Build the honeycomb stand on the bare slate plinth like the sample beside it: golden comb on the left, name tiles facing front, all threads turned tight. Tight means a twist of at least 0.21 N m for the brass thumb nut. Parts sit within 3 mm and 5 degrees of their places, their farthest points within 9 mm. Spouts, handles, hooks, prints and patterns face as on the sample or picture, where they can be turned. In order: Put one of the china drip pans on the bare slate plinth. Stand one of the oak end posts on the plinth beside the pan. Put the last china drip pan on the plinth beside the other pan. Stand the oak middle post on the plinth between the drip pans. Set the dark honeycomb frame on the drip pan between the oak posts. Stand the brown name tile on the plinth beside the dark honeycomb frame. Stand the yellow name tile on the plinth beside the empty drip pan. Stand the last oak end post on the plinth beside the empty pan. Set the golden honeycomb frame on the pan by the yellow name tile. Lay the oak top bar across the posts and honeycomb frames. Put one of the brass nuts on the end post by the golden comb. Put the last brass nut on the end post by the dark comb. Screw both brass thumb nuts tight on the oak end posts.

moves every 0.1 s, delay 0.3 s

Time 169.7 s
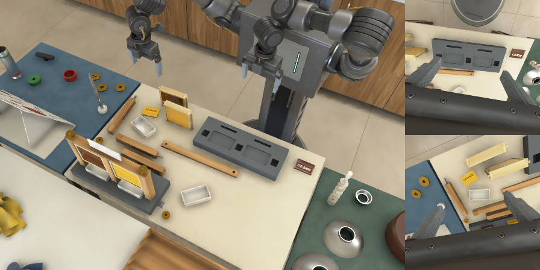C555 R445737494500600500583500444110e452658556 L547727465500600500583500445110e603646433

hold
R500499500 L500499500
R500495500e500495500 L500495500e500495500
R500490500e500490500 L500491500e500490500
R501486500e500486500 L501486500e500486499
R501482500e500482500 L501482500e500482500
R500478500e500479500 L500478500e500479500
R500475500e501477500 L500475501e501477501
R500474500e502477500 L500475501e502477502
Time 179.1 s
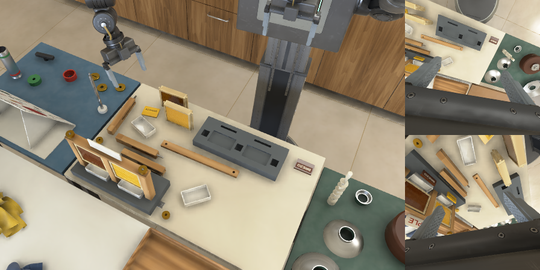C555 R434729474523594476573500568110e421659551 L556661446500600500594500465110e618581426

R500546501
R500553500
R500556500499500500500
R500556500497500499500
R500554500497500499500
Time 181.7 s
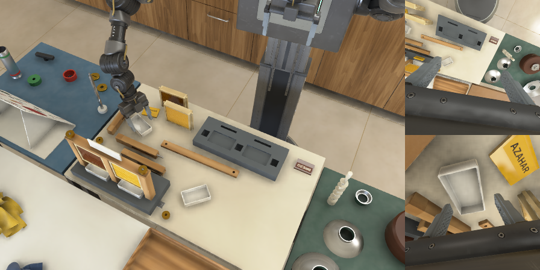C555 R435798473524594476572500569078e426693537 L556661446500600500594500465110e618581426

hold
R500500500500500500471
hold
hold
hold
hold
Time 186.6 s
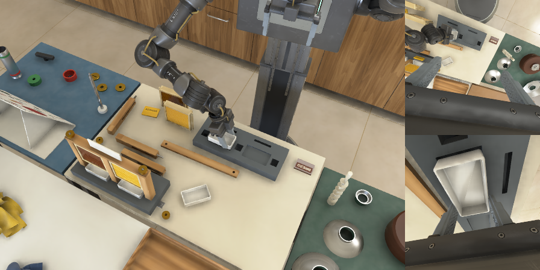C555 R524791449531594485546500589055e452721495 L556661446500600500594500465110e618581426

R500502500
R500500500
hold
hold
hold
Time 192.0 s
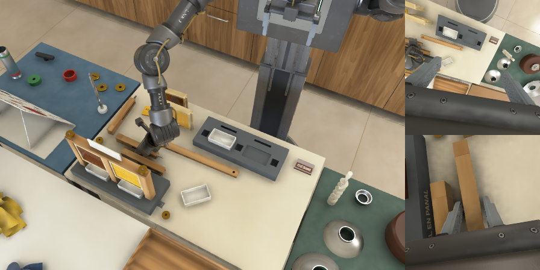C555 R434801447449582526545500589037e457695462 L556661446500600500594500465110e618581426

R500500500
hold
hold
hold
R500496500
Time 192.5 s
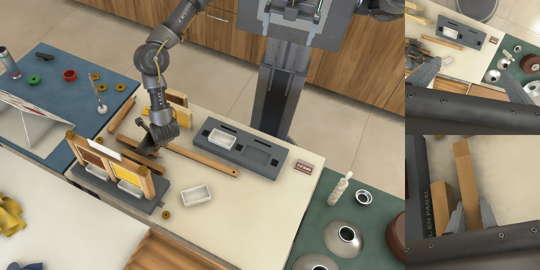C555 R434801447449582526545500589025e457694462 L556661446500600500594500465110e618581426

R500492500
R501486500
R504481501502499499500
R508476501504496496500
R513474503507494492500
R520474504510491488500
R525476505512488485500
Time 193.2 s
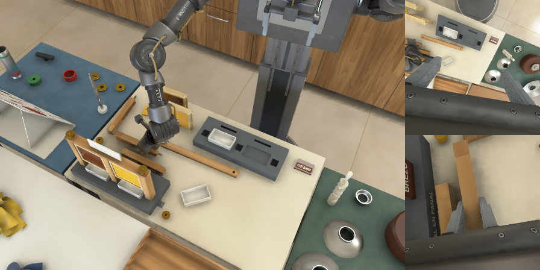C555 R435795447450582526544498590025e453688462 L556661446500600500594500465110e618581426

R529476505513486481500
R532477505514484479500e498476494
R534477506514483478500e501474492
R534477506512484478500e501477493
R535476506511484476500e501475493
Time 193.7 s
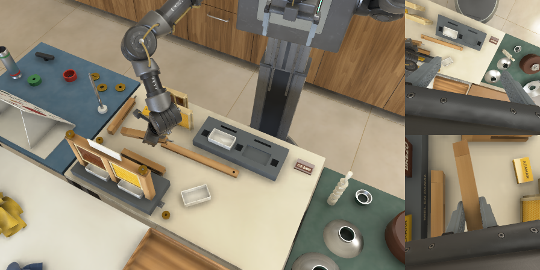C555 R447781449466588534520471594025e449676461 L556661446500600500594500465110e618581426

R534477506510484476500e502478493
R533476506509483476500
R534476505508483475500
R534476505507484474500
R534477506506484474500
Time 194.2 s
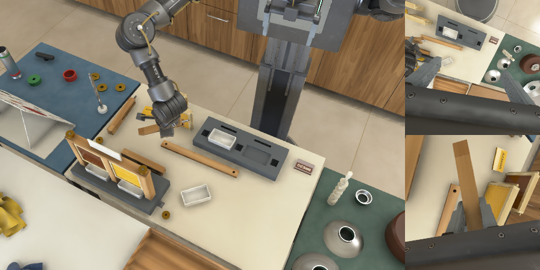C555 R465769453491588546475453585025e449664458 L556661446500600500594500465110e618581426

R534480506505485474500
R534484507506486474500
R534491508506487473500
R533499509506489474500
R531507509506491476500
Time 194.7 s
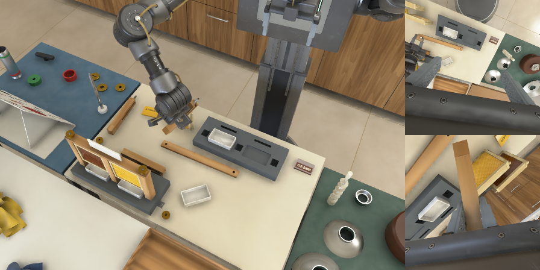C555 R482757456515580557432466565025e450661457 L556661446500600500594500465110e618581426

R526513509506493479500
R519515507505495484500
R513514505503497489500
R507512503501498494500
R503509501
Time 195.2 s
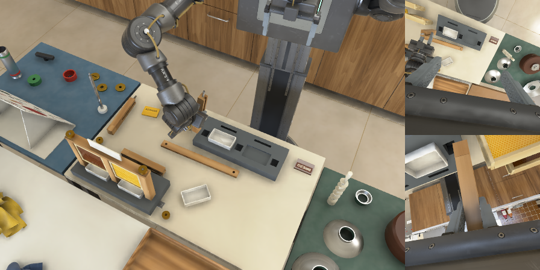C555 R498760461536561571413494549025e457671453 L556661446500600500594500465110e618581426

R501505500
hold
hold
hold
R500501500
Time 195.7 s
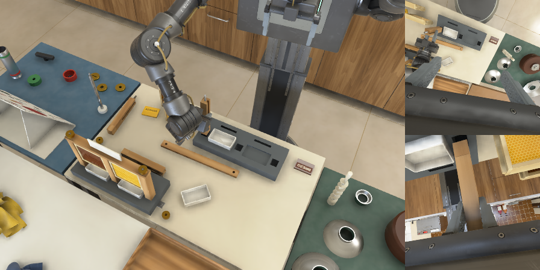C555 R501765462538557573411500547025e460675452 L556661446500600500594500465110e618581426

R500502500
R500503500
R500503500
R500503500
R500504500
R501505500
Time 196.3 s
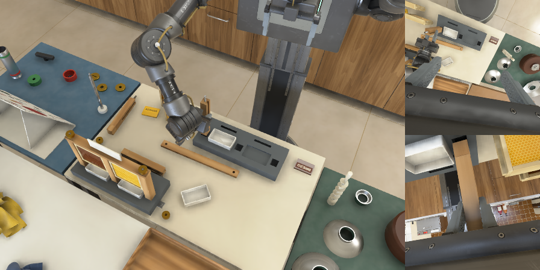C555 R501766462538557573412500547025e461676452 L556661446500600500594500465110e618581426

R501506501
R500506500
R500506500
R500507500
R500507500
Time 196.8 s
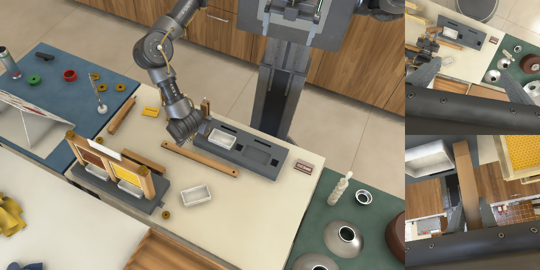C555 R501768462538557573412500547025e462678451 L556661446500600500594500465110e618581426

R500508500
R500508500
R500508500
R500508500
R500508500
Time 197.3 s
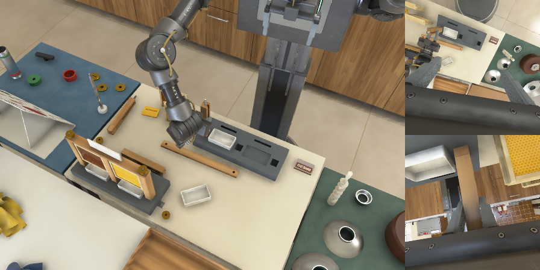C555 R501771462538557573412500547025e464680451 L556661446500600500594500465110e618581426

R500508500
R500508500
R500508500
R500500500500500500500
hold
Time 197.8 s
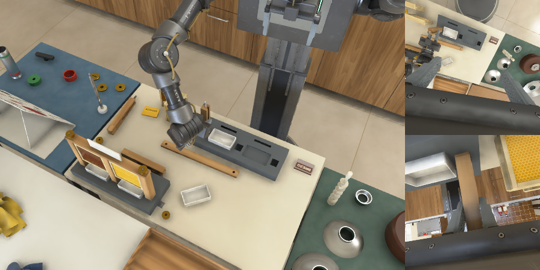C555 R501774462538557573412500547025e466683450 L556661446500600500594500465110e618581426

hold
hold
hold
hold
R500500500499500500525
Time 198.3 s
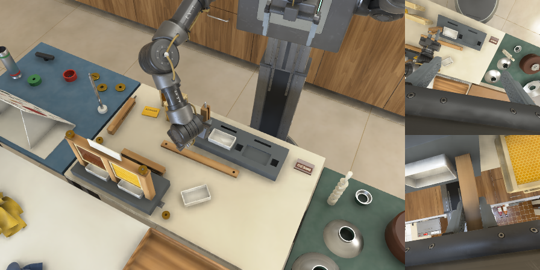C555 R501774462538556573411500547025e466682450 L556661446500600500594500465110e618581426

hold
hold
R500500500
hold
hold
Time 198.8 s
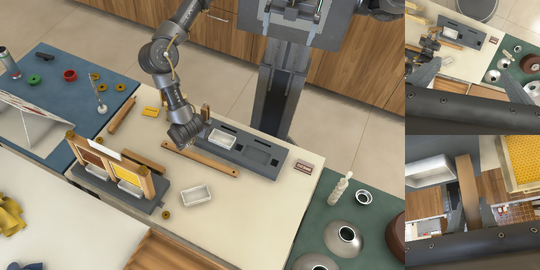C555 R501774462538557573411500547034e465682451 L556661446500600500594500465110e618581426

hold
R499499498
R497497495
R495493490
R493490485500500501500
R492490477499501504500
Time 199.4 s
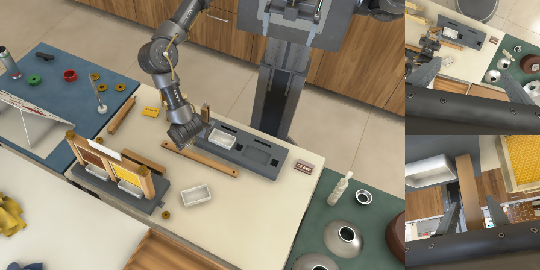C555 R501774462538557573411500547050e465682450 L556661446500600500594500465110e618581426

R492491470497503507527
R494494462494505512500
R497499458491507517500
R499502453488509521500
R500504451486512523500
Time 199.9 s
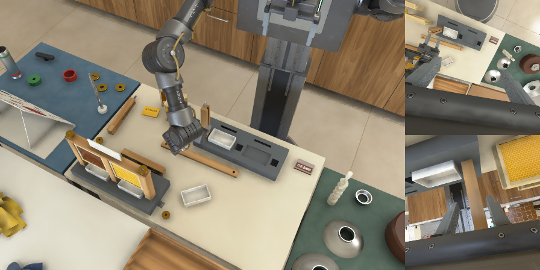C555 R497769450536562570413495549053e471676445 L556661446500600500594500465110e618581426

R501505448485514523500
R500506447484515521500
R497509449482516519500
R493512451481517517500
R490516454480516514500
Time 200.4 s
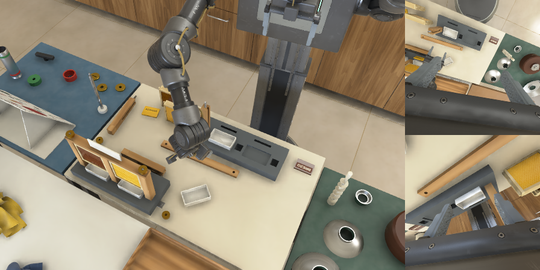C555 R497771424519587546431478569077e477672442 L556661446500600500594500465110e618581426

R489520457481515511500
R489521466484513507500
R492520475487510505500
R494516485491506503500
R497512494
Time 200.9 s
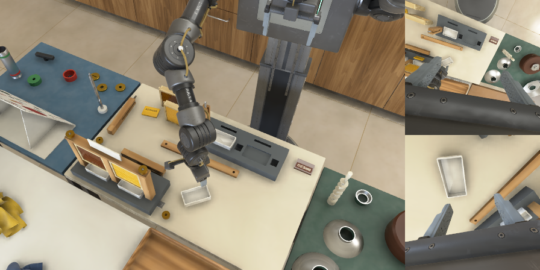C555 R493778399503599511460491591077e478677442 L556661446500600500594500465110e618581426

R499507498498501500500
hold
hold
R500501501
R500505500
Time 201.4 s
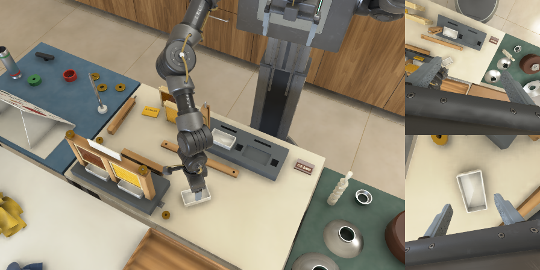C555 R491785393500600500467500595077e478681443 L556661446500600500594500465110e618581426

R500510501
R501517501
R501523501
R501526501
R501525501500501501500
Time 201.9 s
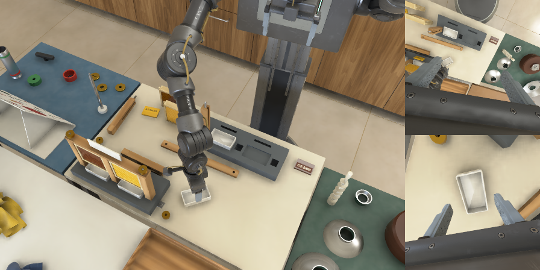C555 R491788394500600500467500595077e481684443 L556661446500600500594500465110e618581426

R501520501
R500514500
R500507500
hold
hold
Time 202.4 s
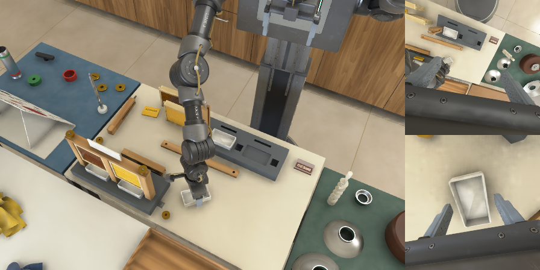C555 R492800394500600500468500595077e490694444 L556661446500600500594500465110e618581426

R500499500500500500472
hold
hold
hold
hold
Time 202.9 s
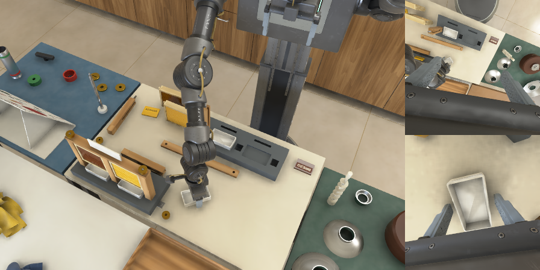C555 R492801394500600500468500595069e491694444 L556661446500600500594500465110e618581426

hold
R500500500500500500493
R500500500500500500504
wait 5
R500497500
R501492500
R501486501
R502483503500501500500
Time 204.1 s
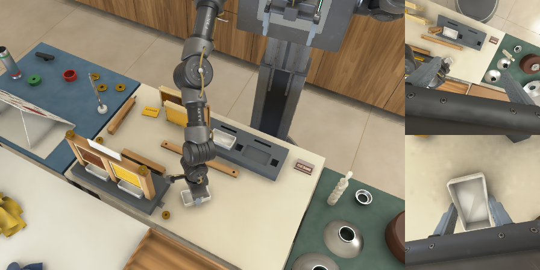C555 R492801394500600500468500595055e490694444 L556661446500600500594500465110e618581426

R507479507500503500500
R514477513500505500500e475478501
R522476519500508501500
R529478525500510501500
R535480530500512501500
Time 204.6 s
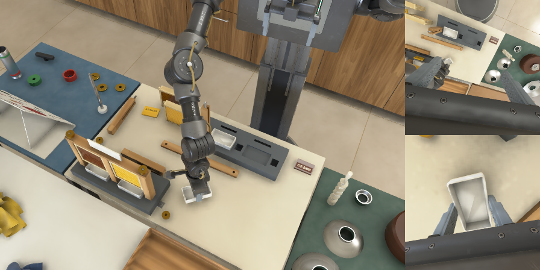C555 R494792396499600500471500596055e479685444 L556661446500600500594500465110e618581426

R539481534500514502500
R541483534500515502500
R543487533500516501500e509500496
R544493531500517500500e518504493
R545498529500517500500e523502491
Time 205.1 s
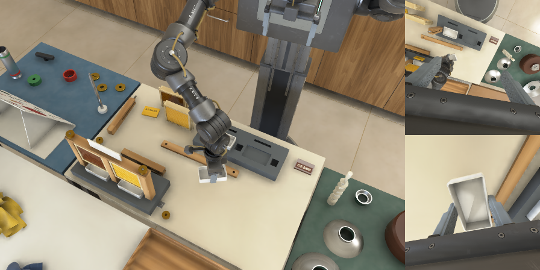C555 R511781411496600499493501600055e474681446 L556661446500600500594500465110e618581426

R547504527500519498500e529508491
R547508525500520498500e531510492
R543513522501518498500e531511494
R537516518501515498500e528514497
R527517512500512498500e520516501
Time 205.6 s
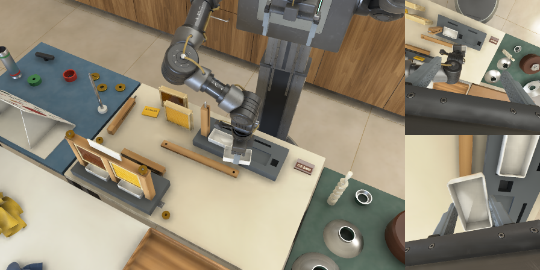C555 R535780427496600499525501597055e486684442 L556661446500600500594500465110e618581426

R518515508500508498500
R509512504500504499500
R503510502
hold
hold
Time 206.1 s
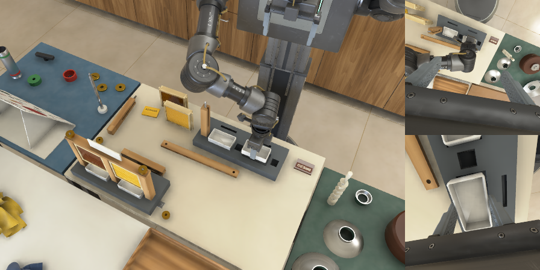C555 R550788434500600501546500589055e497692442 L556661446500600500594500465110e618581426

hold
R500501501
R500502501
R500503501
R500503500
R500503500
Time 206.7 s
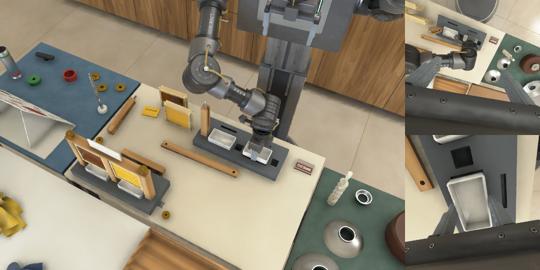C555 R550790435499600501546500589055e497693442 L556661446500600500594500465110e618581426

R500504500
R500505500
R500504500
R500503500
R500503500
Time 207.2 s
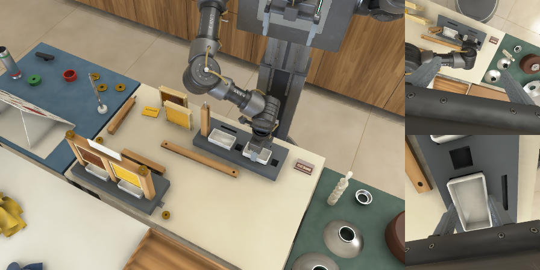C555 R550792435499600501546500589055e497694443 L556661446500600500594500465110e618581426

hold
R500500500
hold
hold
hold
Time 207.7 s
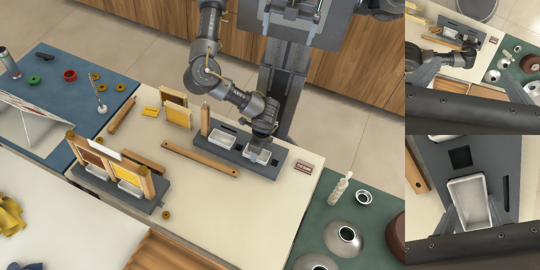C555 R550793435499600501546500589055e498695443 L556661446500600500594500465110e618581426

hold
hold
R500500500500500500517
hold
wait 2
R500498501
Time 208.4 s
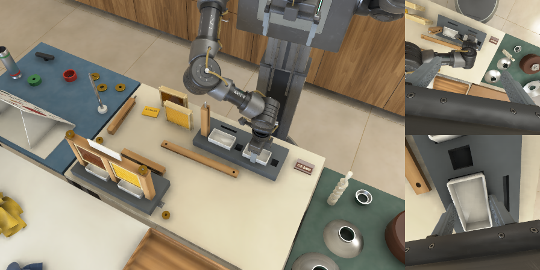C555 R550793435499600501546500589072e497695443 L556661446500600500594500465110e618581426

R500495501
R499490500
R496486499
R489483498501500501500
R480482497503500502500
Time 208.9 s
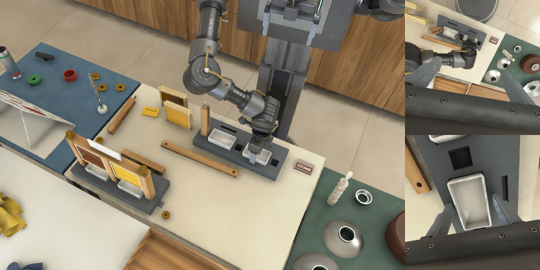C555 R550791435499600501546500589072e497694443 L556661446500600500594500465110e618581426

R469483495505500503462
R458485494506500503500
R449488493507500504500e474473499
R444490492507500505500e478470498
R443491491507500506500
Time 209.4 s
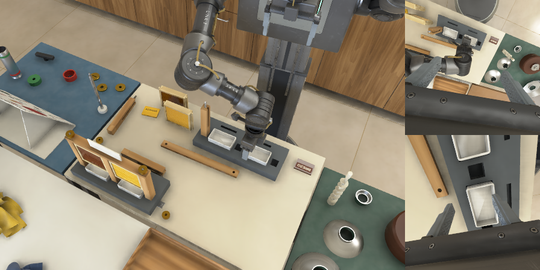C555 R537782433496600506546496589056e488686442 L556661446500600500594500465110e618581426

R443493492506500507500
R441495493505500509500
R440497494505500511500
R440498494504499512500
R441499495504499512500e497495500
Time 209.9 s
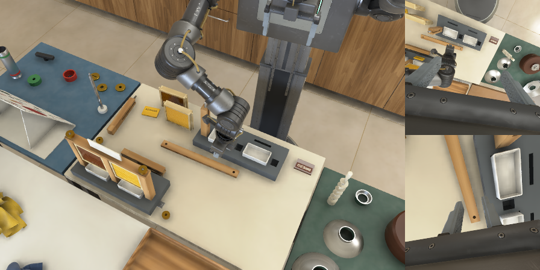C555 R506778428484597518547492588034e477675443 L556661446500600500594500465110e618581426

R440500495503499513500e499497500
R441500494503499513500e501501500
R443501495503499512500
R449504495503499511500
R458506496502499509500
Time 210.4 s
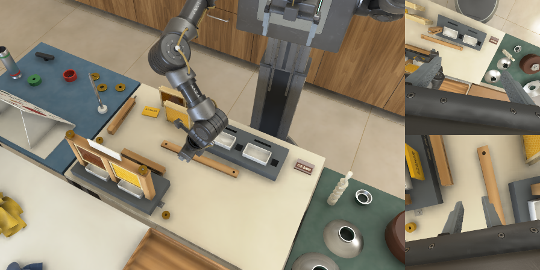C555 R474778425463590524547496588034e475674443 L556661446500600500594500465110e618581426

R469508497501499507500
R480509498501499505500
R491508499
R498506499
R500503500
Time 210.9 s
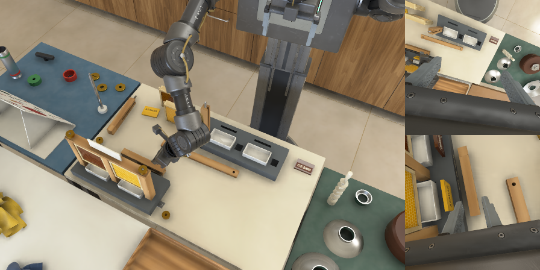C555 R454781422450582527546499589034e477680444 L556661446500600500594500465110e618581427

hold
hold
hold
R499505502
R497511504
R496517504e502518506
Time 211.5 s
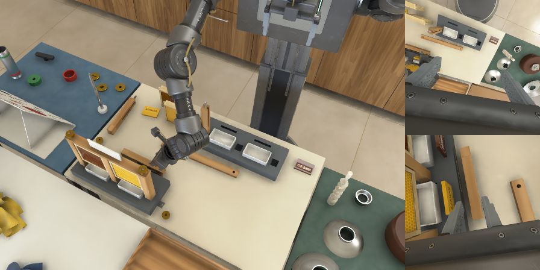C555 R453783422449582527546500589034e478682444 L556661446500600500594500465110e618581427

R495520503e503523508
R495520503e504523508
R495517502e504519507
R496514502e504515506
R497511502e504512505
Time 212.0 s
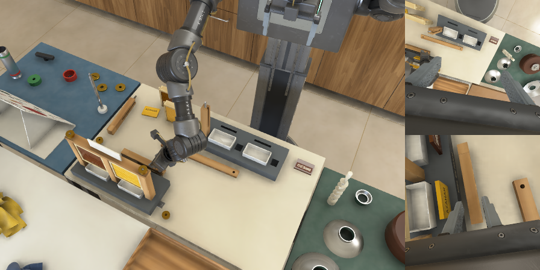C555 R451790424450582527546499589034e479691447 L556661446500600500594500465110e618581426

R498509501e505510504
R498508501e504509503
R499505500e503506503
R499503500
R500501500
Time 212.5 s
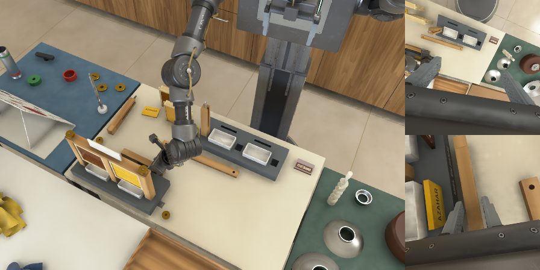C555 R449797425450582527546499589034e482698449 L556661446500600500594500465110e618581426

hold
R501500500500500501466
R500500500
hold
hold
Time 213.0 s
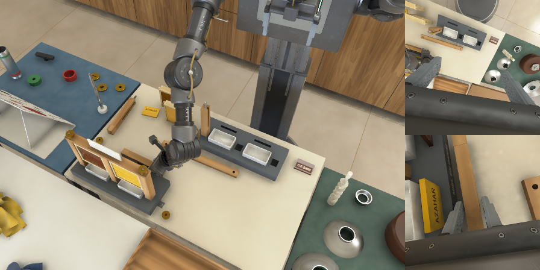C555 R449798425449582527546500589034e483699449 L556661446500600500594500465110e618581426

hold
hold
R500496500
R500491500
R501485501500499499500
R504479502501499497500
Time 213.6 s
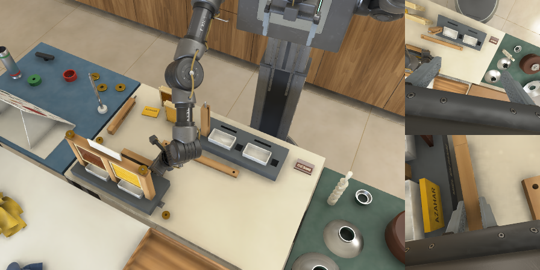C555 R449798425449582527546500589025e483699449 L556661446500600500594500465110e618581426

R510472504503498493500
R518466506505496489500
R526462509507493483500e473457498
R534459511509492479500e478448498
R538456514510491475500e480446500
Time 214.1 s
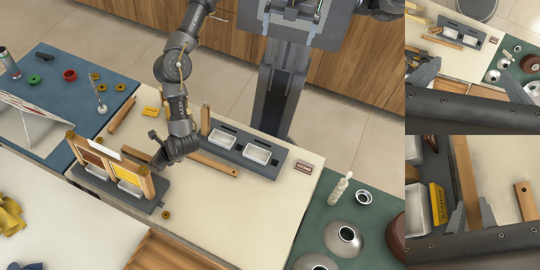C555 R452788426454584527543495590025e470686449 L556661446500600500594500465110e618581426

R542455516510489473500e479455506
R542455515508489472500e481457509
R542455514507489472500e484462509
R542456514506488471500e483470511
R543460514505487472500
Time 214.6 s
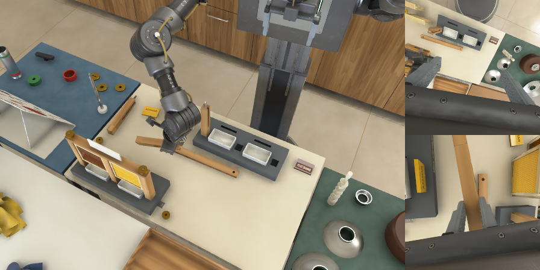C555 R471765433486592536519467593025e458661451 L556661446500600500594500465110e618581426

R543468511504486473500
R543478508504484475500
R543489505504481477500
R543499503504479478500
R543505502503479478500
